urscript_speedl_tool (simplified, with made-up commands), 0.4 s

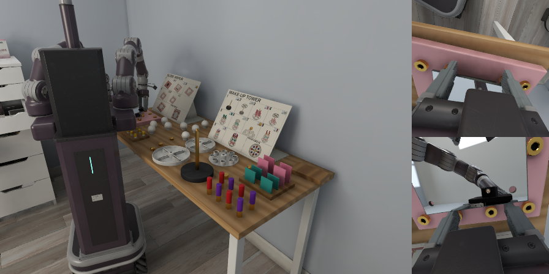R -434 528 1749, -7 100 -6, -61 0 79, 81. L -610 531 1600, 7 100 4, -62 1 79, 81. Base. Camera 600, 0 40 92, 100 -1 0

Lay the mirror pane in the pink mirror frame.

right: speedl(in_tool([0.000, -0.001, 0.004, 0.00, 0.00, 0.00]), a=5)
right: rq_move(38)
left: speedl(in_tool([0.001, 0.000, 0.004, 0.00, 0.00, 0.00]), a=5)
left: rq_move(38)
set_base([0.000, 0.000, 0.000])
